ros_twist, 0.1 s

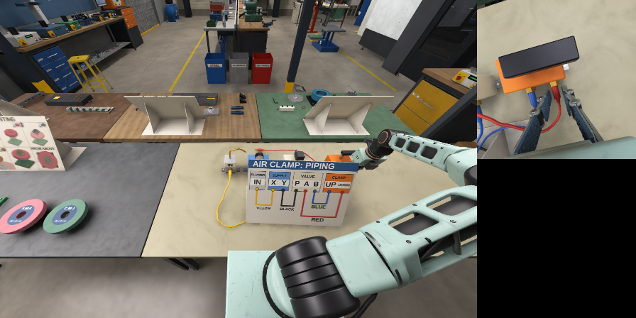R 489 -430 66, 20 -1 -98, 0 -100 1, 28. Base. Head 0 49. Camera -2 135 728, 66 0 -75, 0 -100 0

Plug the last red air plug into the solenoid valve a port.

twist: {linear: {x: -0.004, y: 0.000, z: 0.022}, angular: {x: 0.00, y: 0.00, z: 0.00}}
gripper: {position: 0.028}
cmd_vel: {linear: {x: 0.000, y: 0.000}, angular: {z: 0.00}}
head: {pan: 0.00, tilt: 0.00}
